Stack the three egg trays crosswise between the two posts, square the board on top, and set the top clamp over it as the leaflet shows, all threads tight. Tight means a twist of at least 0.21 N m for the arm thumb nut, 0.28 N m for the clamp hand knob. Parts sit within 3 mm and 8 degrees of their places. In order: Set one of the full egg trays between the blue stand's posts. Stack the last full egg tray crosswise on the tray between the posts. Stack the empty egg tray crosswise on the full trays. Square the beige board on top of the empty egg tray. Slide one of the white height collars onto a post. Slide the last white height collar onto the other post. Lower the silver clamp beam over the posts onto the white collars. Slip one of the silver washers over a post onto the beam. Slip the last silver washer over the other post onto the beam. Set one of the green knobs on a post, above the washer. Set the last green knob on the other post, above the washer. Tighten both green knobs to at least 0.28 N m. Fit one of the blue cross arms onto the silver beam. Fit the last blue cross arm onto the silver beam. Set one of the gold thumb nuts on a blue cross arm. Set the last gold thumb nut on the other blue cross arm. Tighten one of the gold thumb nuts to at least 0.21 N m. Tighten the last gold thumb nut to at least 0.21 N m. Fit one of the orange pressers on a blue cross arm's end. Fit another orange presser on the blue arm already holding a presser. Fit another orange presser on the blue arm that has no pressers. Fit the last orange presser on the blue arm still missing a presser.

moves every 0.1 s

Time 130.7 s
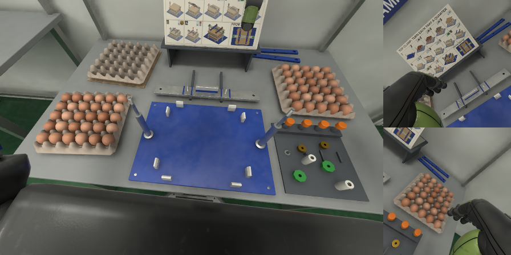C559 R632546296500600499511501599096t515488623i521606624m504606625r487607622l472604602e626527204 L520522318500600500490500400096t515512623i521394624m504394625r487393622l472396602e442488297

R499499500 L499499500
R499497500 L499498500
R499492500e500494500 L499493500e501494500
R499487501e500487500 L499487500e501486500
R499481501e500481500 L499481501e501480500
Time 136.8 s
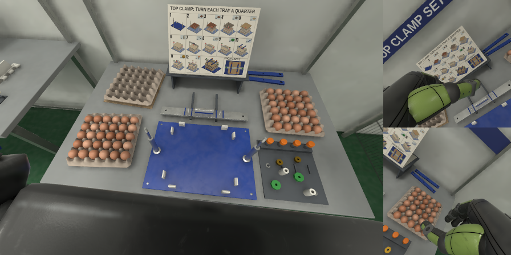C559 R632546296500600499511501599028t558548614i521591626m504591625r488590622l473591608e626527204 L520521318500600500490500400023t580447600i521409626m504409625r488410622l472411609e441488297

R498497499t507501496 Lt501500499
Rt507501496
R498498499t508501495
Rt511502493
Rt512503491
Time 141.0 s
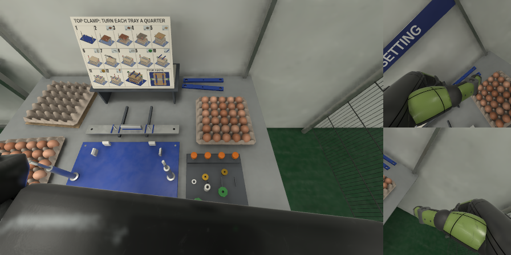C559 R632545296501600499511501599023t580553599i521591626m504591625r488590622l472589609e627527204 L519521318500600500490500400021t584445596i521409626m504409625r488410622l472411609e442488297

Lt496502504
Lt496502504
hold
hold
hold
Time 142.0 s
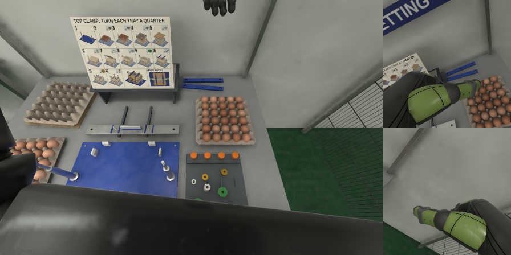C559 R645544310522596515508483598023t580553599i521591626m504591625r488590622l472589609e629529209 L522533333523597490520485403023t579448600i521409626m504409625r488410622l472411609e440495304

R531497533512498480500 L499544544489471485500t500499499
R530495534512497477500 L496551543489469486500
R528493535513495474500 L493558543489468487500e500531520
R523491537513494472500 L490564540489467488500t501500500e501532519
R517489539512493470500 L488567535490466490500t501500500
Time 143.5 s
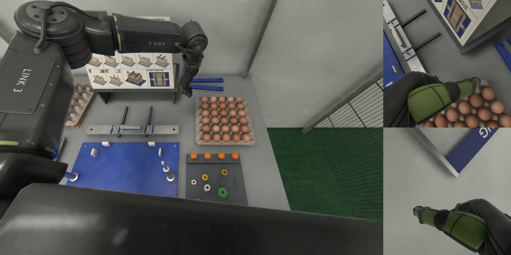C559 R643529368561480577422499562023t580553599i521591626m504591625r488590622l472589609e634555242 L508611369556581517582443497021t581446598i521409626m504409625r488410622l472411609e439539323

R476501511502492486500 Lt501500500
R475501512502492485500
R474502510501493485500 Lt501500499
R473505508501493486500
R472507507501492486500
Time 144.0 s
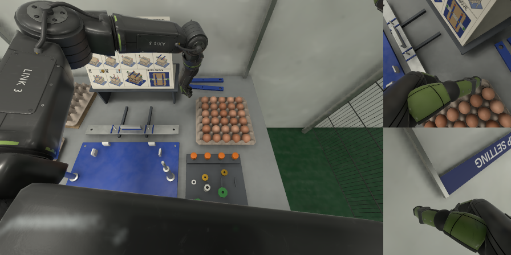C559 R630531375542463583416520551023t580553599i521591626m504591625r488590622l472589609e634549247 L508611369556581517582443497022t583446597i521409626m504409625r488410622l472411609e439539323

R472507507501492486500
R473506507500492486500 Lt500500499
R470509509500490484500
R451519511501484474500
R431533513501478462500 Lt501500500
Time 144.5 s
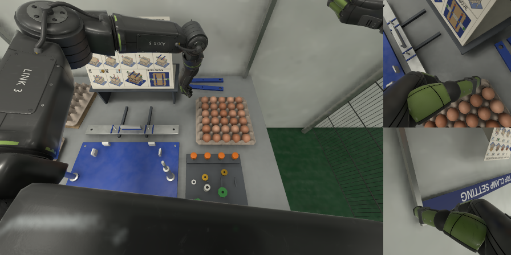C559 R608538381505453588420551532023t580553599i521591626m504591625r488590622l472589609e632544253 L508611369556581517582444497022t583446596i521409626m504409625r488410622l472411609e439539323

R425544509501474457500
R429550504500473457500
R439555498498474458500
R448558493497474458500e479479535 Lt500499499
R462558489497475459500
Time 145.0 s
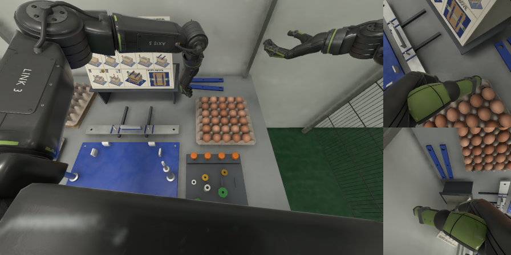C559 R572568380433481572475597502023t580553599i521591626m504591625r488590622l472589609e625535270 L508611369556581517582444497021t584445596i521409626m504409625r488410622l472411609e439538323

R471557488496476460500e477485531
R483554488495477461500e479494528
R492550488494479463500e481501525 Lt501500500
R501543488494481465500e483504522
R508537490495483466500e484505520
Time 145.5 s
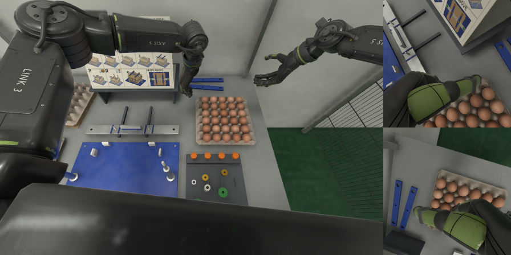C559 R567598373418542539544590496023t580553599i521591626m504591625r488590622l472589609e615532283 L508610369556581517582443497021t585445595i521409626m504409625r488410622l472411609e440538323

R513529492495485468500e483502519 Lt500500499
R515522493495487470500e484502517
R517515495495489472500e485501514
R516510497496492477500e487502512
R510505498498495486500e492503508
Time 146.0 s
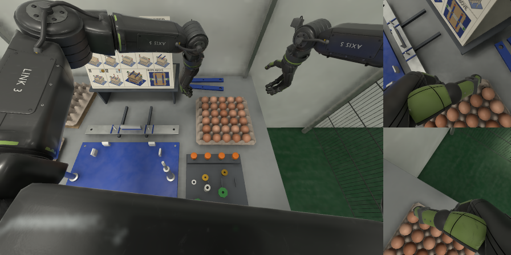C559 R577610370442580518581558502023t580553599i521591626m504591625r488590622l472589609e608532291 L508610369556581517582443497021t584445594i521409626m504409625r488410622l472411609e440538323

Lt500500501
Lt499501502
Lt497501503
Lt496501504
Lt495501504
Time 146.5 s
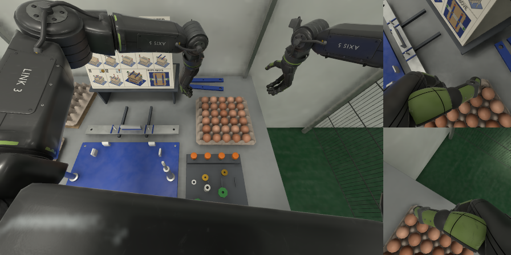C559 R577610370444581517582557503023t580553599i521591626m504591625r488590622l472589609e608533291 L508610369556581517582443497022t581446598i521409626m504409625r488410622l472411609e440538323

R499502499 L499502499
R499508499 L499509499
R499518499 L499519499e504509501
R499529499 L499529499e507514502
R499540499 L499539499
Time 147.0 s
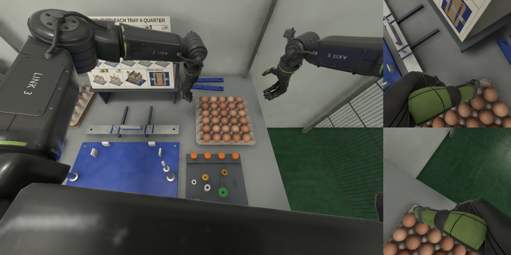C559 R577621370444581517582557503023t580553599i521591626m504591625r488590622l472589609e607537293 L508621369556581517582444497022t578447600i521409626m504409625r488410622l472411609e441542323

R499547499 L498548499
R499548499 L498550499t501500500
R499543499 L499544499
R499532499 L499532499
R499522498 L498522498t501501500
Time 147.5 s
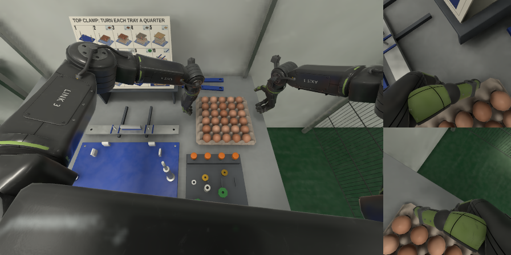C559 R577643370444581517582557503023t580553599i521591626m504591625r488590622l472589609e603550297 L508644369556581516583444497022t579447600i521409626m504409625r488410622l472411609e445556323

R499511499 L499512498t501500499
R499504499
R499499499
hold
Lt501500499
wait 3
R499498498
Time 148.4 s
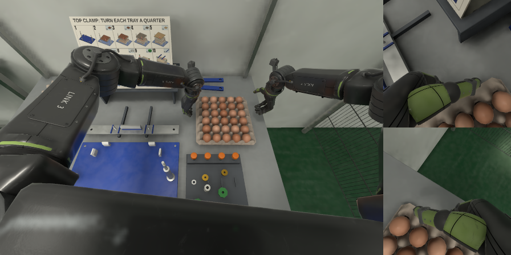C559 R577646370444581517582557503023t580553599i521591626m504591625r488590622l472589609e602553297 L508646369556581517583444497022t581447598i521409626m504409625r488410622l472411609e446559323

hold
hold
hold
R499506498499500500500 L501505500
R499514496 L503511501
R499523496499500501500 L504519501
